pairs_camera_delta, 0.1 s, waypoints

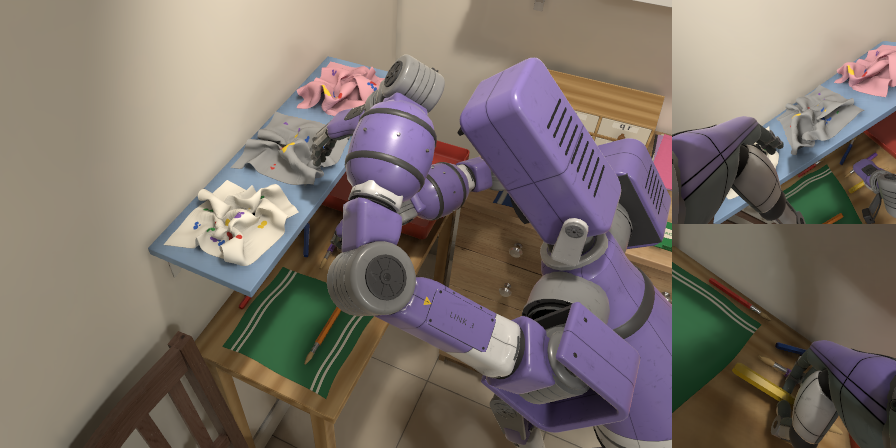R 38 75 1490, 3 68 73, -88 -34 35, 3, tips 18 34 106, 19 58 108, 6 44 64, -10 43 57. L 33 -109 1078, 4 68 73, 89 31 -34, 96, tips 15 12 123, 21 -106 124, 4 -106 125, -13 -107 122. Base. Camera 1168, -4 -68 -73

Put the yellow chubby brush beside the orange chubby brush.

R: position x=-16 y=+24 z=-31 rotation rx=+0.1 ry=+0.1 rz=-0.1 grip=-2 thumb thumb_x=+1 thumb_y=+1 thumb_z=-1 index index_x=+0 index_y=-3 index_z=-2 middle middle_x=+0 middle_y=+0 middle_z=+0 ring ring_x=+0 ring_y=+0 ring_z=+0 | L: position x=+0 y=+0 z=+0 | base forward=+0 left=+0 turn_left=+0.0
